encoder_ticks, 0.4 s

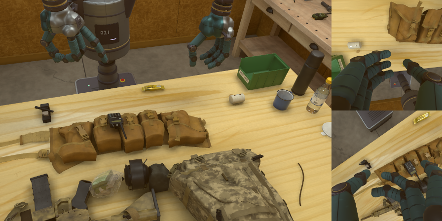R joints 0 35 2 79 -18 68 -50, 760 -230 328, -2 8 -100, 53 85 6, 38, tips 0 -73 232, 37 125 231, 0 -7 220, -37 -34 183. L joints 5 40 -9 72 -8 60 77, 819 370 266, 8 -10 -99, -6 -99 9, 42, tips 0 73 232, 37 1 225, 0 3 224, -37 14 220. Torso joints 222. Camera 1791 -218 1036, -65 27 -71, 31 95 7
2046,2449,2067,2949,1847,2822,1483,38,0,-73,232,37,125,231,0,-7,220,-37,-34,183,2108,2507,1943,2867,1955,2734,2929,42,0,73,232,37,1,225,0,3,224,-37,14,220,222

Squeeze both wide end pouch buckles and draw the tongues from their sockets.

2051,2476,2035,2921,1895,2800,1628,38,0,-73,232,37,125,231,0,-7,219,-37,-34,175,2127,2528,1972,2869,1987,2683,2901,39,0,73,232,37,1,225,0,6,220,-37,26,209,223
